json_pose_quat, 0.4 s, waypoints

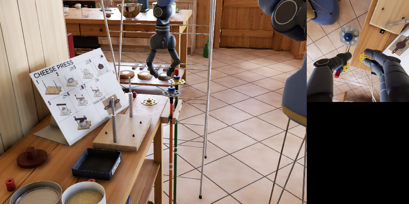R 387 -634 184, 0 -2 -100, 91 -41 0, 34, tips 0 -29 176, 15 27 178, -15 27 178. Base. Camera 1031 536 630, -42 -82 -40, -89 46 -1
{"arm": {"position": [0.387, -0.634, 0.184], "rotation": [0.007, 0.840, 0.542, -0.007], "gripper": 0.034, "thumb": [0.000, -0.029, 0.176], "index": [0.015, 0.027, 0.178], "middle": [-0.015, 0.027, 0.178]}, "base": [0.000, 0.000, 0.000]}

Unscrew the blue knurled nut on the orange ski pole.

{"arm": {"position": [0.375, -0.576, 0.164], "rotation": [-0.001, 0.867, 0.498, -0.006], "gripper": 0.035, "middle": [-0.015, 0.028, 0.178]}}
